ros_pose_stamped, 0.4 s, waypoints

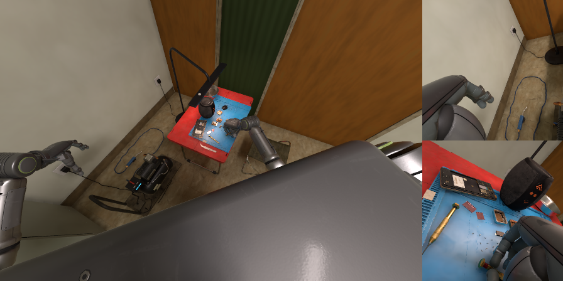R 588 -319 2, 0 0 -100, 95 32 0, 0, tips 21 44 128, 22 66 130, 7 52 88, -12 48 79, -26 47 71. L 568 452 201, 0 0 -100, -100 0 0, 114, tips 18 13 147, 28 -124 148, 8 -124 149, -12 -48 78, -26 -47 71. Camera 118 -22 804, 49 -18 -85, -33 -94 0
right_pose: {position: {x: 0.5880, y: -0.3190, z: 0.0016}, orientation: {x: -0.581, y: -0.814, z: 0.002, w: 0.000}}
right_gripper: {position: 0.0000}
right_thumb: {thumb_x: 0.0206, thumb_y: 0.0443, thumb_z: 0.1282}
right_index: {index_x: 0.0223, index_y: 0.0656, index_z: 0.1303}
right_middle: {middle_x: 0.0073, middle_y: 0.0517, middle_z: 0.0884}
right_ring: {ring_x: -0.0119, ring_y: 0.0479, ring_z: 0.0788}
right_little: {little_x: -0.0256, little_y: 0.0469, little_z: 0.0710}
left_pose: {position: {x: 0.5676, y: 0.4521, z: 0.2008}, orientation: {x: 0.707, y: -0.707, z: 0.000, w: 0.001}}
left_gripper: {position: 0.1142}
left_thumb: {thumb_x: 0.0179, thumb_y: 0.0130, thumb_z: 0.1469}
left_index: {index_x: 0.0281, index_y: -0.1240, index_z: 0.1485}
left_middle: {middle_x: 0.0076, middle_y: -0.1245, middle_z: 0.1491}
left_ring: {ring_x: -0.0120, ring_y: -0.0476, ring_z: 0.0785}
left_little: {little_x: -0.0256, little_y: -0.0466, little_z: 0.0714}

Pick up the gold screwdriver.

right_pose: {position: {x: 0.5885, y: -0.3186, z: 0.0003}, orientation: {x: -0.581, y: -0.814, z: 0.002, w: 0.000}}
right_gripper: {position: 0.0002}
right_thumb: {thumb_x: 0.0214, thumb_y: 0.0506, thumb_z: 0.1246}
right_index: {index_x: 0.0230, index_y: 0.0589, index_z: 0.1259}
right_middle: {middle_x: 0.0073, middle_y: 0.0516, middle_z: 0.0843}
right_ring: {ring_x: -0.0119, ring_y: 0.0479, ring_z: 0.0748}
right_little: {little_x: -0.0246, little_y: 0.0469, little_z: 0.0680}
left_pose: {position: {x: 0.5679, y: 0.4517, z: 0.2006}, orientation: {x: 0.707, y: -0.707, z: 0.000, w: 0.001}}
left_thumb: {thumb_x: 0.0179, thumb_y: 0.0126, thumb_z: 0.1470}
left_index: {index_x: 0.0282, index_y: -0.1241, index_z: 0.1484}
left_middle: {middle_x: 0.0079, middle_y: -0.1245, middle_z: 0.1491}
left_ring: {ring_x: -0.0121, ring_y: -0.0483, ring_z: 0.0782}
left_little: {little_x: -0.0253, little_y: -0.0468, little_z: 0.0714}
